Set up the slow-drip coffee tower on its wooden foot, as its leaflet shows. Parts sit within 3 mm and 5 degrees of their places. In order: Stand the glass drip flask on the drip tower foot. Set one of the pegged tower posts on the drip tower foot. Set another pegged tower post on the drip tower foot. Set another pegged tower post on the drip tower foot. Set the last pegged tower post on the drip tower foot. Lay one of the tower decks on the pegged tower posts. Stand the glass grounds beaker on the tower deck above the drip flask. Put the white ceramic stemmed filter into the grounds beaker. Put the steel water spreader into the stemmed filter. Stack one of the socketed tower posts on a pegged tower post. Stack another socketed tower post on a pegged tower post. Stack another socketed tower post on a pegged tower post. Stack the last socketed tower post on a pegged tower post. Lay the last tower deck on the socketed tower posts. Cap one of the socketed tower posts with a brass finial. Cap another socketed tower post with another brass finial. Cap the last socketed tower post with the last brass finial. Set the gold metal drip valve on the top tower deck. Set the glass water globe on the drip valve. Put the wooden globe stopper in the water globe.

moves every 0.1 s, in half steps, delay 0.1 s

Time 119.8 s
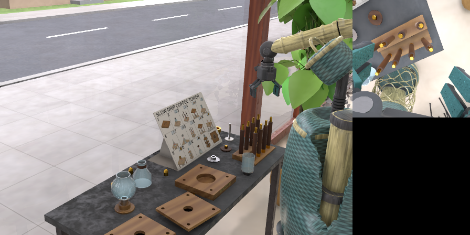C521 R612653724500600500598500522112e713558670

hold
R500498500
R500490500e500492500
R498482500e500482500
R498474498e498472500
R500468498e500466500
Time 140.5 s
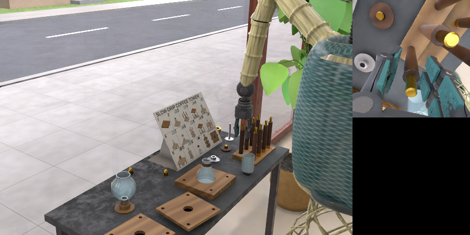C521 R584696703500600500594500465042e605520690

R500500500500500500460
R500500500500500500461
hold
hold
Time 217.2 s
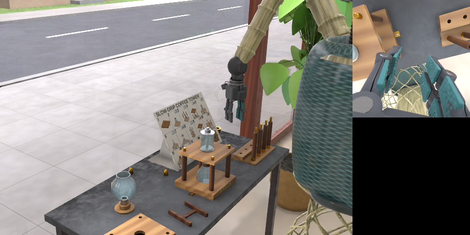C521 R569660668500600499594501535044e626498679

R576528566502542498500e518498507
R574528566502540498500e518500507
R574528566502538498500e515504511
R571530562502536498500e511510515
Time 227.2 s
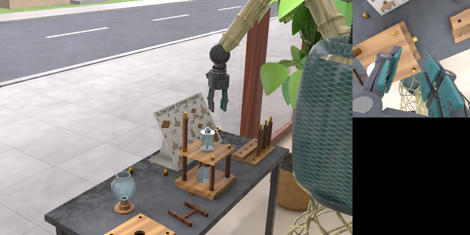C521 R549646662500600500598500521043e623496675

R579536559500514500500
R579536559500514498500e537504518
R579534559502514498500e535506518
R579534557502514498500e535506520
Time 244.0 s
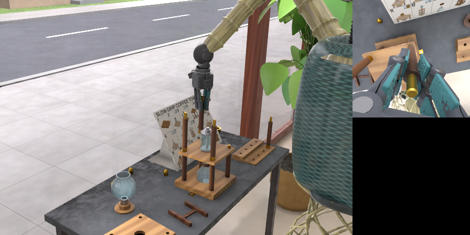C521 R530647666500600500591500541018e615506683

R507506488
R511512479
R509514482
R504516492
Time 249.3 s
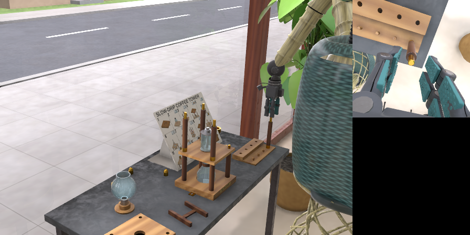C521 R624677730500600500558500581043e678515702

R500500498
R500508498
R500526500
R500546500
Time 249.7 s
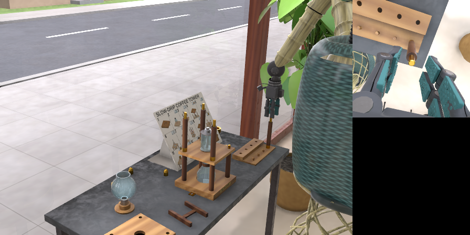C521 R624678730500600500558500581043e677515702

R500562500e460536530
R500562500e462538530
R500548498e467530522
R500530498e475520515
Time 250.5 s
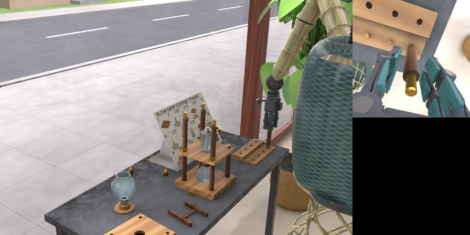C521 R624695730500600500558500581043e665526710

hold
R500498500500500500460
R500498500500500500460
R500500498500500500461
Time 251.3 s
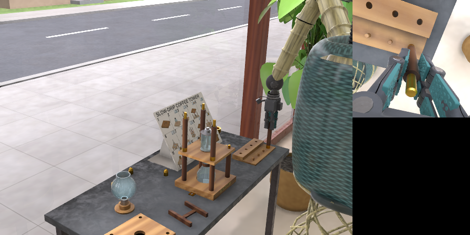C521 R624695730500600500558500581018e665526710

R500462500
R493438490e532460472
R478426469e516448463
R461428450e490444459
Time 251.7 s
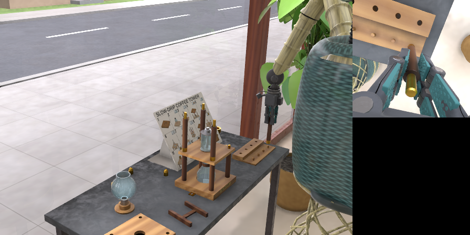C521 R623686729499600500558500581018e670521707

R445438437e466446458
R440452427e452452461
R440460423e446458463
R440460423e448460461
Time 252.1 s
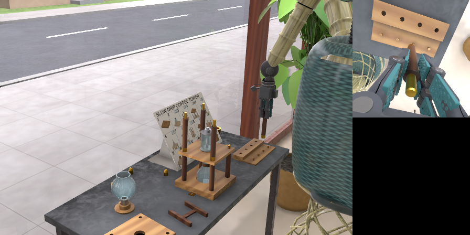C521 R612673714500600500558500581018e662508697

R436460420e450462459
R436460420e452466457
R438462420e456468457
R436462420e460470458
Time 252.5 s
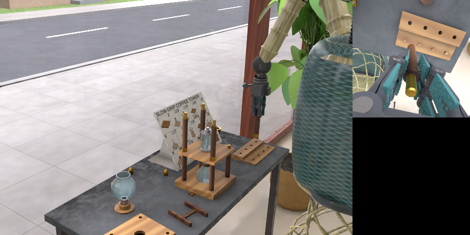C521 R598665697500600500558499581018e650499687

R436460420e464472458
R436460422e468474458
R438462422e470476460
R436462420e470478460
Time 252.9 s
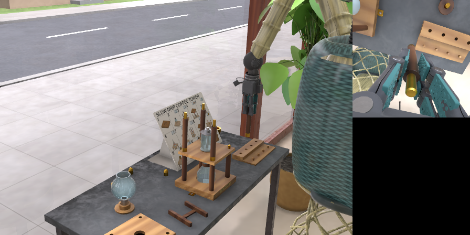C521 R585656679500600500558499581018e640492676

R436460422e474480460
R436460422e476482463
R436462420e476484463
R438464422e474488464
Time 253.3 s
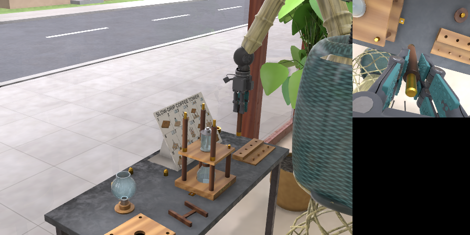C521 R571647662500600501558499581018e632487666

R440468427e472490466
R446480435e468496472
R459500450e461504480
R474516468e461508488
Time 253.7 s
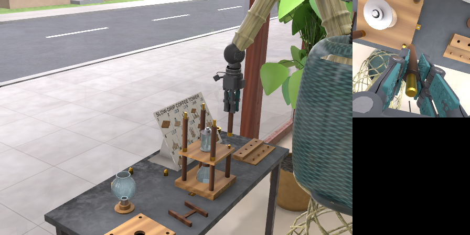C521 R559642647500600500558499581018e625484657

R487522487e468510496
R496518498e480508501
Re492504502
hold
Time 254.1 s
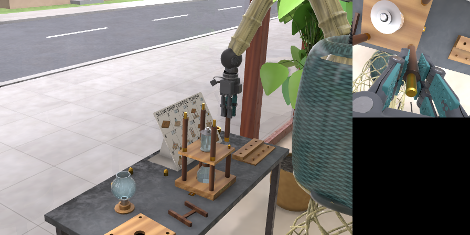C521 R557646644500600500558500581018e618485655

R500498500
R500500500
R504504496
R515508489
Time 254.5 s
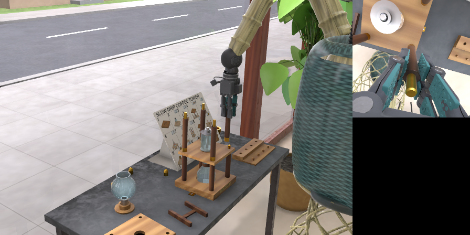C521 R557647644500600500558500581018e618485655

R517512487
R511516491
R504518496
R500520500e478510499
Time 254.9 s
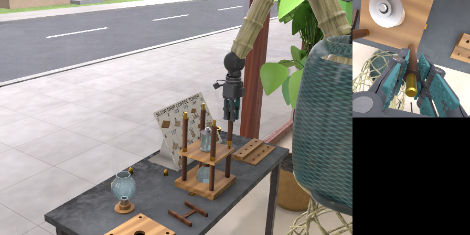C521 R560650642500600500558500581018e615485653

R500520500e478510499
R500520500e476510497
R500516498e480508495
Re490504497
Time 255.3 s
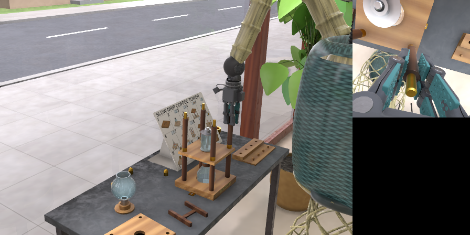C521 R560654642500600500558500581018e610487652

hold
hold
hold
R500502500500500500521
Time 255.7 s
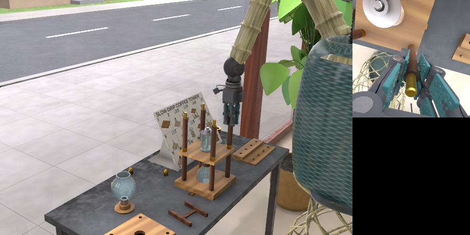C521 R560655642500600500558500581018e609488651

hold
hold
hold
R500496500
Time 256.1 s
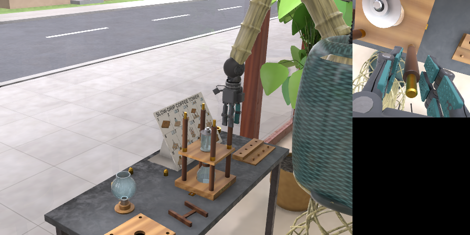C521 R560655642500600500558500581039e609488651

R500476500
R500450500e557480511
R500424498e585472515
R498410494e595472513
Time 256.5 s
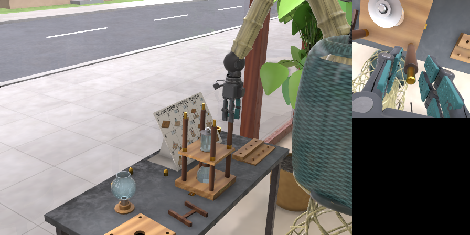C521 R560647642500600500558500581039e615485653

R487424483e566480504
R472448468500500498540e522490493
R453476447496502494540
R440492428494502492540
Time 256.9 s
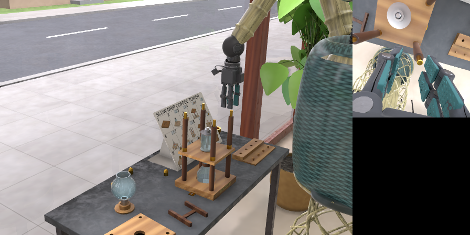C521 R556632637500600500558500581044e629481653

R436500422492502492530
R434500420492502492500e429522486
R434500420492502492500e429526486
R434502420492504492500e429526484
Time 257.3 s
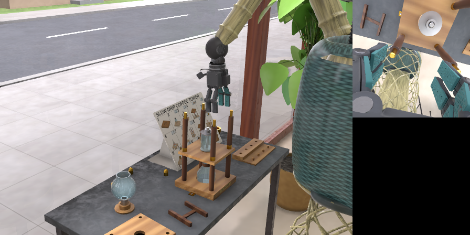C521 R542632620507600495560499580083e615484649

R440504427492504494500e435526484
R448508435492502494500e441526487
R457516445494502496500e445528487
R461528452494502496500
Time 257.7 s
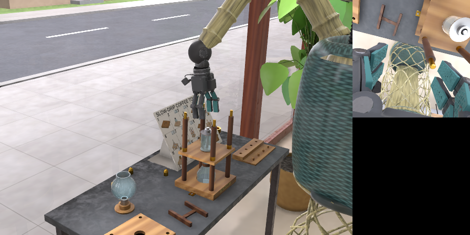C521 R529633605513599490561499579083e600489644

R459546450494502496500
R455562447494502496500
R453572443494502496500
R455574443496502496500
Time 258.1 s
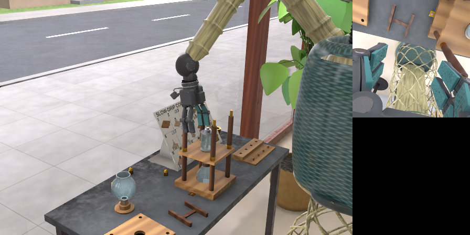C521 R520644593517598486563500578083e585498640

R455574445496502496500e421568478
R455574443494502496500
R455576445494502496500
R455576445494502496500
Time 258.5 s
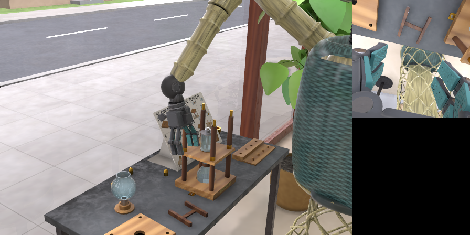C521 R509661581521596483564500577083e567513634

R455574443494502496500
R455574445496502496500
R455574445496502496500
R455574445494502496500e449590479
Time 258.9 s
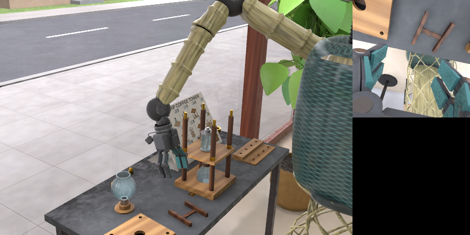C521 R499677568526594479565499576083e552531627

R455576445494502496500e452606499
R455576447496502498500e456616508
R455576447496502498500e463622514
R457576447e468624506
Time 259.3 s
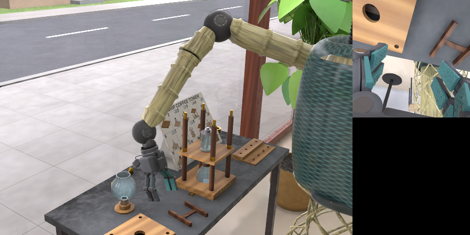C521 R489694556529592475565499576083e541554625

R464572456e476612501
R474564468e484586493
R485548485e492556496
R494532496e496540504
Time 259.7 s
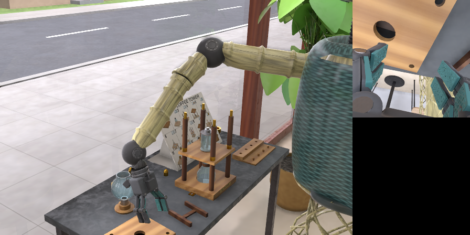C521 R482709547530592474566499575083e535578624

R500514502
R502504502
hold
hold
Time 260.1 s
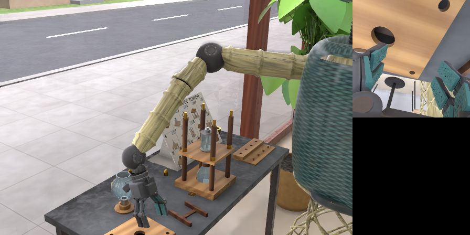C521 R482712547529592474566500575083e535584625

hold
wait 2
R502500502
hold
hold
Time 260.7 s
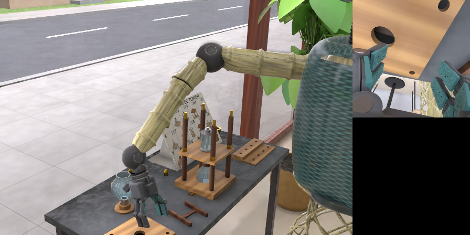C521 R482712547529592475566500575083e535583625

hold
R498512498
R498526496
R500530496
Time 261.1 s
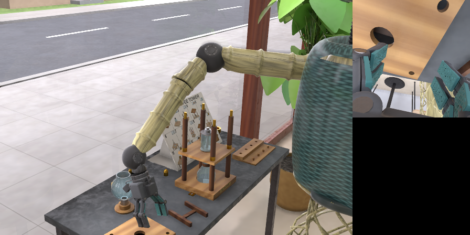C521 R482713547529592475566500575083e535584625

R500528498e500532506
R500520500e501536516
R500512500e499528516
R500506500
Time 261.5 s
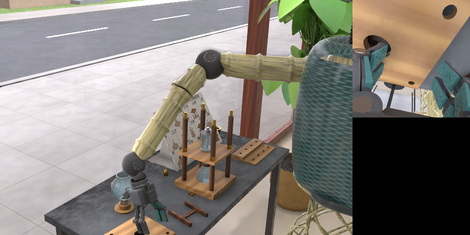C521 R482719547529592474566500575083e534591625

hold
hold
R500500500500500500460
R500500500500500500460
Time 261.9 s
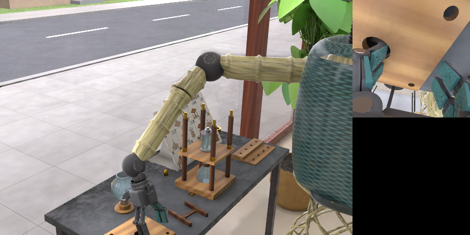C521 R482720547529592475566500575083e534593626

R500500500500500500460
R502502500500500500460
R500500500500500500490
R500500500500500500490
R502486502500500500490
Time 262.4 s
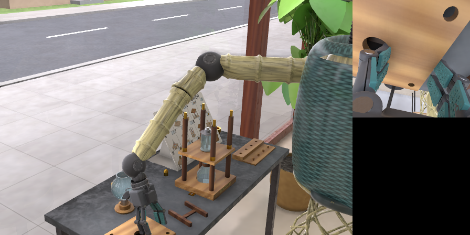C521 R482720547529592474566500575070e534593626

R508462508
R515438521
R524420539e517428549
R531414552e524428563
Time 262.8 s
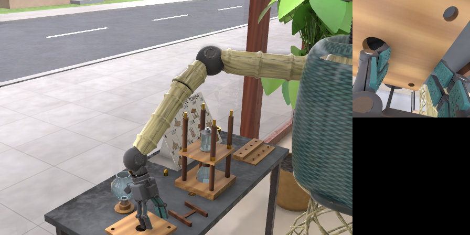C521 R484712549529592475566500575070e535585629

R537416558498498498500
R539420558
R539420558500498498500
R539420558e543430561
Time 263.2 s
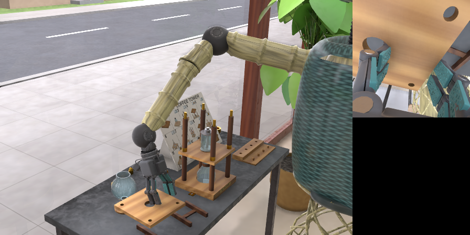C521 R491695561529592475565500576070e542568643

R539422558500498500500e547436563
R541422562500496500500e551438561
R541420562
R539420558
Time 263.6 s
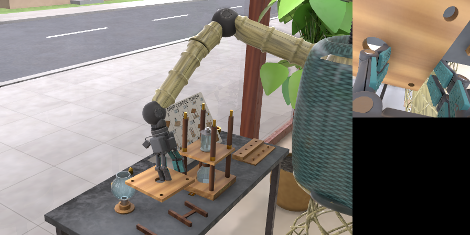C521 R500678574530592476564500577070e552553656

R539422558498498498500
R539422560498496498500e561452556
R539422560e565454556
R539420560500498500500e569452552
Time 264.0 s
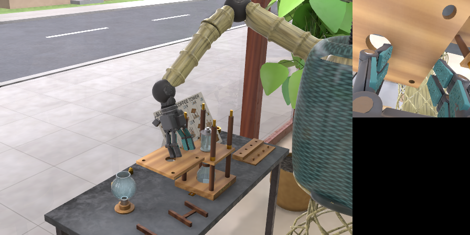C521 R509661587530592476563500578070e565540667

R541420558500498500500e571454548
R541424562e574458546
R542430566500498498500e576464546
R546438571500496498500e579470549
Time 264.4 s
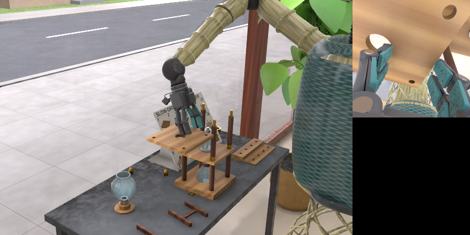C521 R518644601530592476562500579070e581529678

R550448577e583476551
R554460581500498500500e585484551
R555474583500496500500e583492551
R555484585e581500551
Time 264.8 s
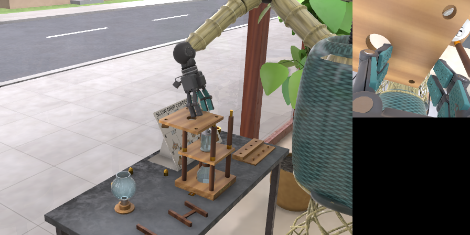C521 R528632617531592477560500580070e599524689

R553490583e578504546
R546498571500498498500e566508538
R535504554
R522512533
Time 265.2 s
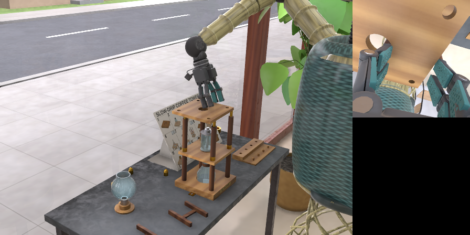C521 R540630635532592477559500581070e616524699

R509516515
R502516504
hold
hold
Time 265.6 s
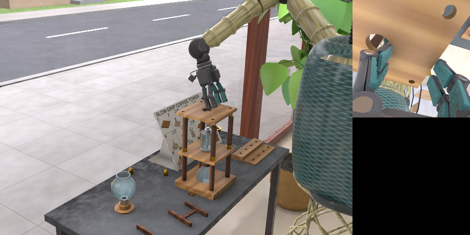C521 R543634639533592478558499581070e619526701

R500496498498500502500
hold
hold
hold
